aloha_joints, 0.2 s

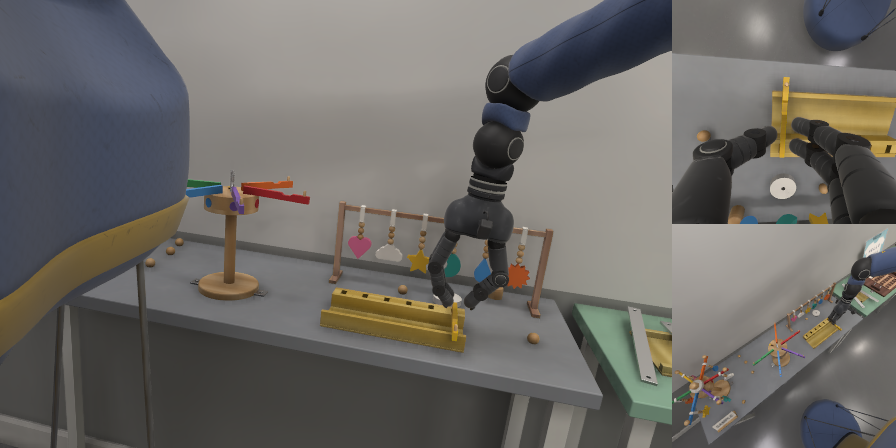R joints 98 65 -122 112 -63 -3 45, 625 -443 82, 0 8 -100, 0 100 8, 16, tips 0 -20 176, 15 19 179, -15 18 178. Torso joints 774. Base. Camera -210 -390 404, 94 20 -26, 23 -97 9
[1.714, 1.135, -2.124, 1.962, -1.100, -0.053, 0.783, 0.11, 0.000, -0.020, 0.176, 0.015, 0.019, 0.179, -0.015, 0.018, 0.178, 0.774, 0.000, 0.000, 0.000]

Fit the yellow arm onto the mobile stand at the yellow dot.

[1.707, 1.130, -2.124, 1.959, -1.095, -0.059, 0.783, 0.11, 0.000, -0.020, 0.176, 0.015, 0.020, 0.179, -0.015, 0.018, 0.178, 0.774, 0.000, 0.000, 0.000]
